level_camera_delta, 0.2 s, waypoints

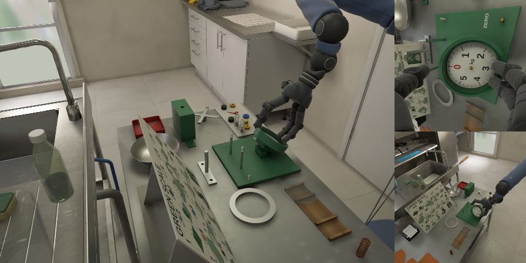R 237 535 807, -55 81 -20, 77 59 24, 106, tips 0 -65 176, 15 63 178, -15 63 178. Base. Camera 650, -2 55 83, 100 3 0

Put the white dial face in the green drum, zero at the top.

R503492500500500500501t500500500i500501500m500500500 B500500500
